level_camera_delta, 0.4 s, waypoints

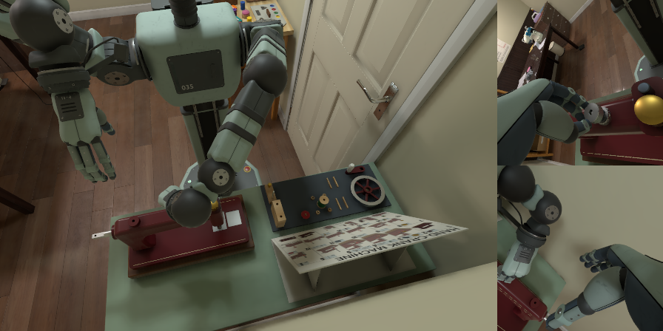R -249 371 261, 0 100 0, 24 0 -97, 81, tips 13 -10 103, 18 89 104, 3 90 105, -11 90 102. L -168 599 247, -2 100 -3, 73 0 -68, 3, tips 8 -32 102, 20 -55 106, 5 -42 102, -9 -36 47. Base. Camera 849, 0 85 53, 100 0 0

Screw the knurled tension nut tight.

R500500500500500500500 L500500501500500500497t506485495i499515495m500503499r500500500
